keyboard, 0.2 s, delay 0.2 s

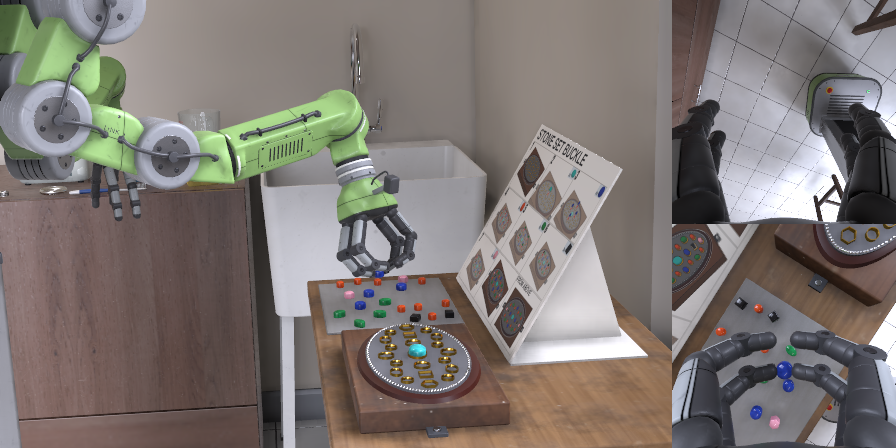R 60 467 1645, 26 91 -33, -79 0 -61, 12, tips 18 -14 130, 18 14 130, -18 15 131, -18 -15 131. L -458 455 2163, 0 100 0, 48 0 -88, 126, tips 18 74 147, 18 -74 147, -18 -74 147, -18 74 147. Base. Camera 541, -1 23 97, 100 4 0

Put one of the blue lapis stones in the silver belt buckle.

R> d10 s45
